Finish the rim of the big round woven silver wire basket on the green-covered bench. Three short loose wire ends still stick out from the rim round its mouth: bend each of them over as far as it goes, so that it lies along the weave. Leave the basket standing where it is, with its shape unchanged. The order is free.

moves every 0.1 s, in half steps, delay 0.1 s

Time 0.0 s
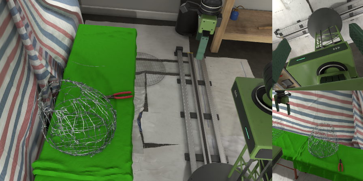C544 R561653470500600500517500598104e633500456

hold
B500500495
B500500481
B500500463
B500500449
B500500440
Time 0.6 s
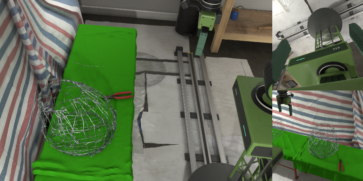C544 R563653479500600500527500596104e634500459

B500500438
B500500443
B500500454
B500500470
B500500487
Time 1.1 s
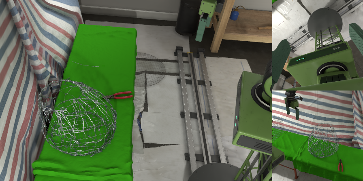C544 R570653497500600500545500589104e635500463

hold
hold
hold
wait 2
R500504500
R500512500e500512500
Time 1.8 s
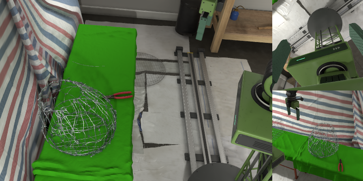C544 R570653497500600500545500589104e635500464

R500520500e503522499
R500524500e505528498
R500532500e503534499
R500540500e500540500
R500546500e495542502
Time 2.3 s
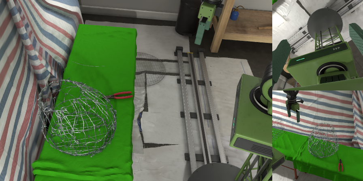C544 R570660497500600500545500589104e635509464

R500552500e489542507
R500550500e492542506
R500542500e500540500
R500538500e503540499
R500540500e503540499
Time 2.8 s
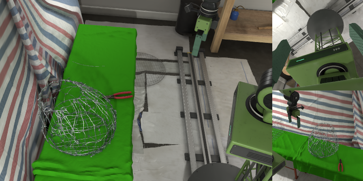C544 R570673497500600500545500589104e633520464

R500540500e500540500
R500538500e500540500
R500540500e500540500
R500540500e500540500
R500538500e503540499
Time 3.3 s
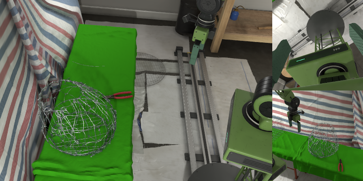C544 R570685497500600500545500589104e633531464

R500540500e500540500
R500540500e500540500
R500538500e500540500
R500538500e503540499
R500542500e500542500
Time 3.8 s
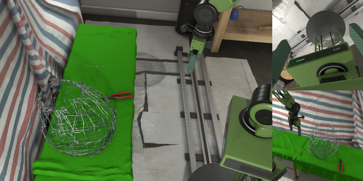C544 R570695497500600500545500589104e633542464

R500540500e500542500
R500538500e503540499
R500540500e500540500
R500542500e497540501
R500538500e500540500
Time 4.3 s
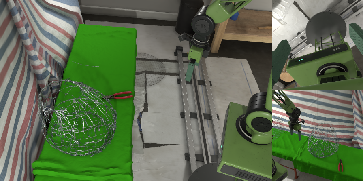C544 R570708497500600500545500589104e633554464

R500538500e503540499
R500540500e503542499
R500542500e500542500
R500540500e500540500
R500540500e500540500
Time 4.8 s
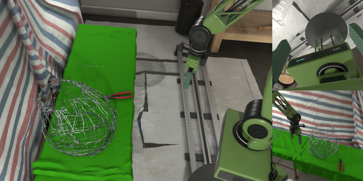C544 R570718497500600500545500589104e633565464

R500540500e500540500
R500540500e500540500
R500540500e500540500
R500536500e505540498
R500528500e511540493
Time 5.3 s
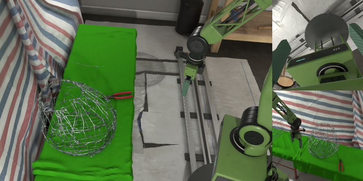C544 R570729497500600500545500589104e634576464

R500520500e511532493
R500514500e503518497
Re497506501
hold
R500502500
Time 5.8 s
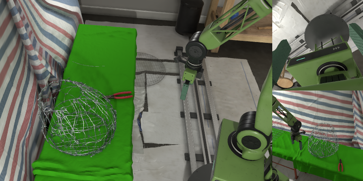C544 R570733497500600500545500589104e635580463

hold
hold
R476502502
R447502506501502503500
R423504508501502504500
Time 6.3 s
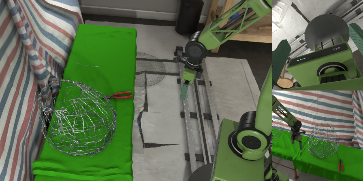C544 R566733498500600500545500589104e631581465

R411504511500502506500
R400508511501502504500
R402510512501502504500
R403512510502502507500
R404512512502504507500
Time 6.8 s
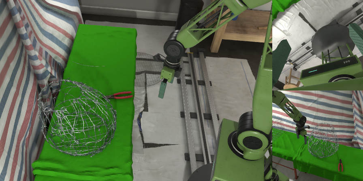C544 R541735500496600501547501588104e611584472

R403514510500504506500
R402516512500502506500
R404518512502502507500
R405518511502502507500
R405520511500502506500
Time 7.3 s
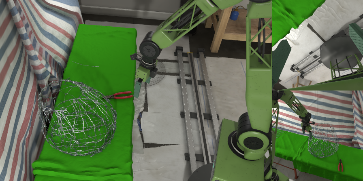C544 R515739503491600502550503587104e590590477

R405522511500504506500
R405526511502504507500
R405528511502502507500
R407530511502502507500
R409534512502504507500
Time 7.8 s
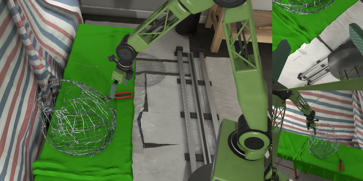C544 R488746506486599503552505585104e570599482

R411538511502504507500
R418538509502504507500
R449524505
hold
hold
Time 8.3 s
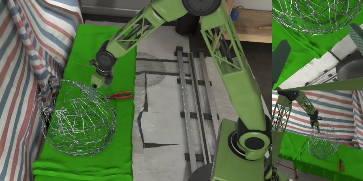C544 R469754508482598504554506584104e556607484

R502498501499500502500
R500500500
hold
R496502499500500500460
R482502504499500502460
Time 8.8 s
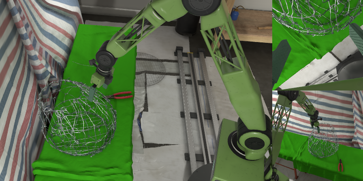C544 R469753508481598504554507584104e556606484

R465508509501500503460
R455528512502502505460
R454546511502502505460
R462560510501502504460
R476564506501500504460
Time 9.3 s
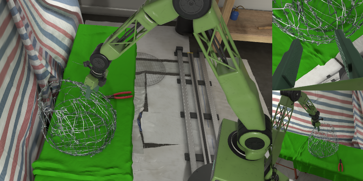C544 R459761511478597505555508583041e545614487

R488556504501500503466
R493542502
R498520499
R500506500499500502500
hold
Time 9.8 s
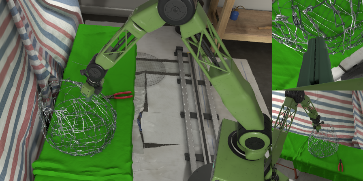C544 R456772511476597506555509583000e539619489

hold
R503510499
R504522499
R503524499
R503520499500502500500
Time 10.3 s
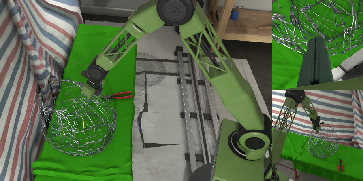C544 R457775511476597505555509583000e537621489

R504520499
R504524499
R503524499
R503522499
R500522500
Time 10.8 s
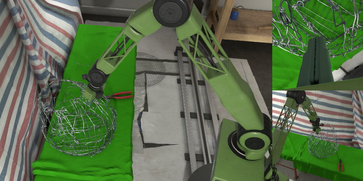C544 R458780511476597506555509583000e535623490

R500516500
R500510500
R500504500
R500490500
R500476500
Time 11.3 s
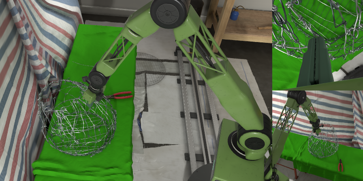C544 R458781511476597506555509583000e534623490

R500478500
hold
hold
hold
R500494506499490502540
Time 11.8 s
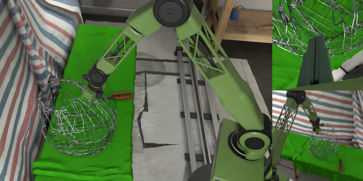C544 R458779511476597506555509583000e536622489

R499490510496480505540
R500488513494478506540
R498492512494478506540
R498492512494478506538
R498494512492476506500
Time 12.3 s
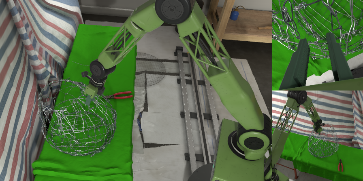C544 R457776514471596497539515591044e539621495

R499496515491472507500
R500498517491470507500
R501498515493472508500
R498506512494476506500
R495518502
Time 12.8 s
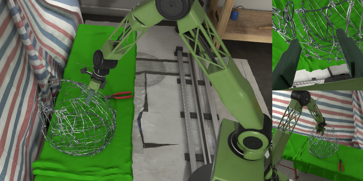C544 R457775518468593482514524596061e539623504

R491528497
R492526493
R493522495
R495514496
R496508499
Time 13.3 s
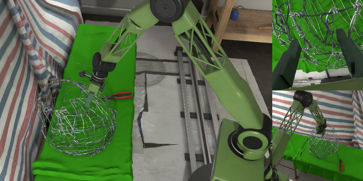C544 R455782517468593480511525596061e535627505

hold
hold
hold
R500500500500500500475
hold
hold
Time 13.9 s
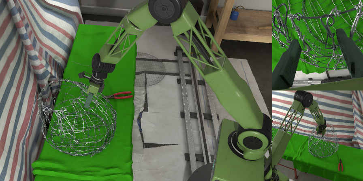C544 R455782517468593480511525596052e534628505

hold
hold
hold
R500502500503502499500
R501504503513508494500
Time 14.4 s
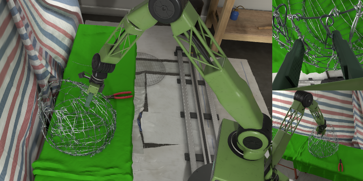C544 R455783517469593482512522597047e534628504

R501506504520512490500
R499506504520514492500
R499502504517512493500
R499502504517510493500
R499502504517510493500
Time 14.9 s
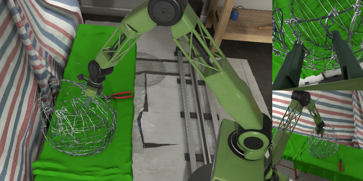C544 R455784518474596499523507597046e532627497

R499502504515510493500
R501502504515508493500
R501500504515508495500
R499500504510506497500
hold
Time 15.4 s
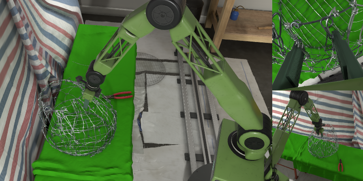C544 R455784519478597511529496595046e530627493

hold
hold
R499500502503502499510
R499500502503502499508
R500500500
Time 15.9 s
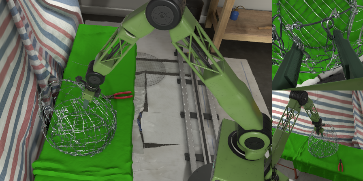C544 R454784519479597512530495595054e530628493

hold
R503492499
R505478498
R508460494
R512446491
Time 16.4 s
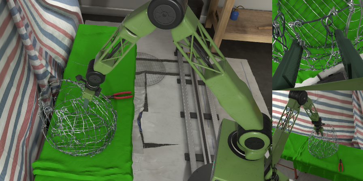C544 R456780518479597513530494595054e533624491

R511452493
R505476498
hold
hold
hold
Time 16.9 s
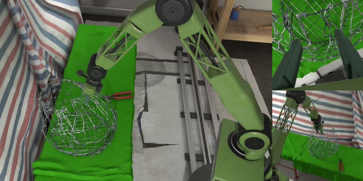C544 R457773518479597513530494595054e538620490

R499488504503490499460
R498476506504482499460
R499466510507476498460
R496466516508470496460
R493470521508466496500
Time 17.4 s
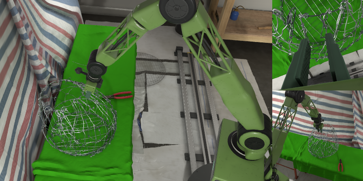C544 R456766520478597513509489599004e541617490

R491476524508468496500
R491484526508468496500
R490488528510468497500
R489494530510468497500
R489498530508468496500
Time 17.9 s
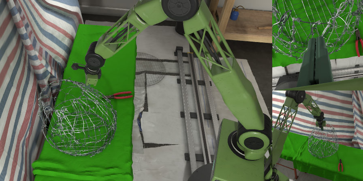C544 R453762528477596514478481596000e543617493

R490502533508468496500
R490506535510466497500
R490510533510466497500
R489514530508468496500
R490514528508468496500
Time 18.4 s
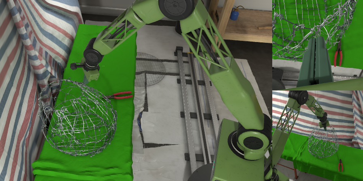C544 R451764536476596514451476584000e541620498

R490516528508468496500
R491520526509468499500
R492522523509468499500
R496516516507474498500
R497510509505482498500
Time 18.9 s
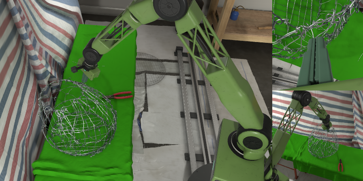C544 R449769542474596514429472564000e538624503

R498506506
hold
R502500501500500500500
hold
R500500500
hold
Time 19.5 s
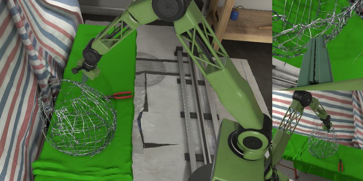C544 R448770543475596514426471561000e537625504

R503504499500502500500
R507508498
R504514499497502501500
R504518501
R503520503
R504520501
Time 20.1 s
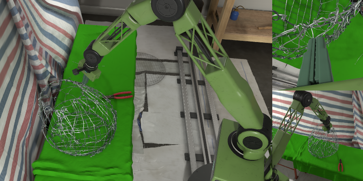C544 R450774543474596513427472562000e536626505

R502522501
R501524503
R501524503
R500524500
R500524500
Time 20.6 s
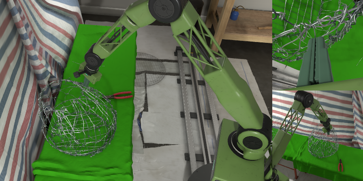C544 R450778544474596513427471562000e534629506

R502524501501500498500
R502524501
R500518500
R500514500
R500508500
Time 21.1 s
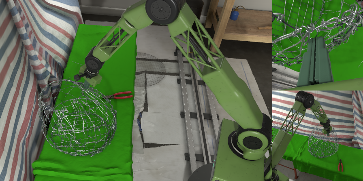C544 R450783544475596514427472562000e532631507

hold
hold
hold
hold
R498480499
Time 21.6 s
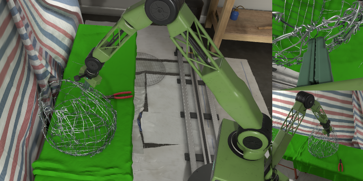C544 R450783544475596514427472562000e531631507

R498460499500498500500
R496452501503492499500
R490460505505482498500
R478460507508472496500
R471454511510468497500
